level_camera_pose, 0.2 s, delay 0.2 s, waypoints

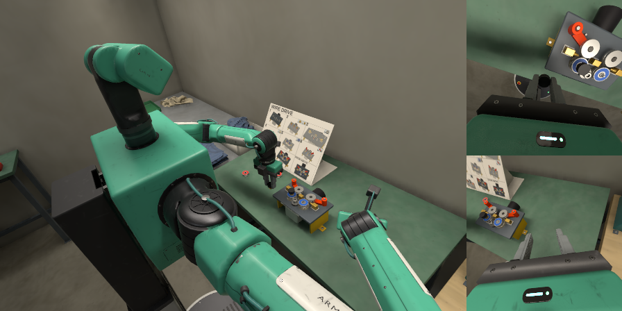R 261 633 500, 31 67 67, 91 1 -42, 50. L 26 701 789, 0 100 0, 70 0 -71, 24. Base. Camera 851, -10 56 82, 98 18 0
R565658375531567567591501458050 L507675447500600500570500429024 B500500500

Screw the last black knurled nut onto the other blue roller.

L514671442500600500589500454014 B500499500
